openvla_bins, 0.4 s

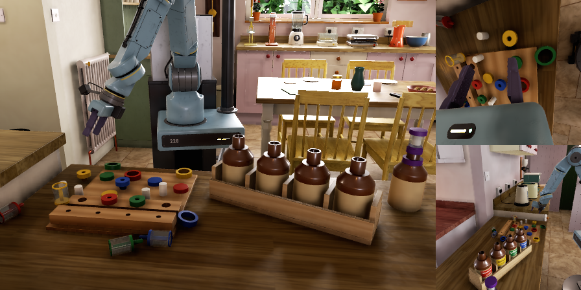R -343 -41 1040, -47 88 11, 7 -8 99, 55. Base. Camera 464, 1 -94 -35

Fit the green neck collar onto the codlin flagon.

127 135 136 134 73 132 195 128 128 128
